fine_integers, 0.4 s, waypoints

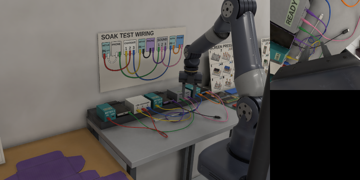R 481 -90 111, 0 1 -100, -66 -75 0, 40. Base. Camera -379 798 591, 78 -51 -35, -54 -84 1
48069,-8978,11097,-29324,11130,18,4034,0,0,0

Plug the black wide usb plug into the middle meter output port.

43512,-13430,11223,-25095,18773,-21,4034,15,1,0
